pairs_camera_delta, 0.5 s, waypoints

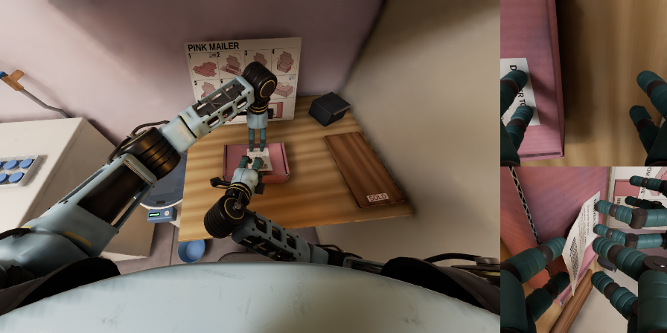R 16 2 519, 29 -44 85, -1 -89 -46, 20, tips 19 -21 131, 19 15 131, -19 15 131, -19 -21 131. L 21 -116 611, -1 43 90, -4 -90 43, 94, tips 18 54 131, 19 -56 130, -19 -57 130, -19 54 131. Base. Head 0 58. Camera 1402, 0 -53 -85

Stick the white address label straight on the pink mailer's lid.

R: position x=+15 y=+61 z=+10 rotation rx=-13.7 ry=-16.2 rz=-7.3 grip=+10 thumb thumb_x=+0 thumb_y=-2 thumb_z=+0 index index_x=+0 index_y=+8 index_z=+0 middle middle_x=+0 middle_y=+8 middle_z=+0 ring ring_x=+0 ring_y=-2 ring_z=+0 | L: position x=-1 y=+1 z=+3 rotation rx=+1.3 ry=-0.2 rz=-0.1 grip=-5 thumb thumb_x=+0 thumb_y=+0 thumb_z=+1 index index_x=+0 index_y=+5 index_z=+2 middle middle_x=+0 middle_y=+9 middle_z=+2 ring ring_x=+0 ring_y=+0 ring_z=+0 | base forward=+0 left=+0 turn_left=+0.0
